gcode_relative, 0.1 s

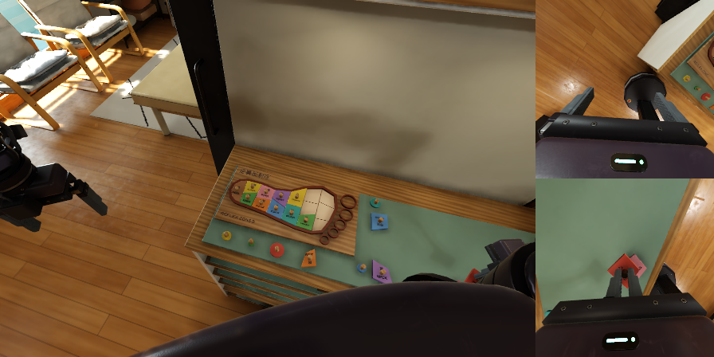R 105 -545 79, 0 -1 -100, -97 24 0, 11. L 435 287 255, 0 0 -100, 0 -100 0, 110. Base. Camera 122 -22 677, 56 -17 -81, -29 -96 0

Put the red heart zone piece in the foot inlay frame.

T1 G91 G1 X16.6 Y15.8 Z2.5 A0.2 B0.0 C1.6 S0.4
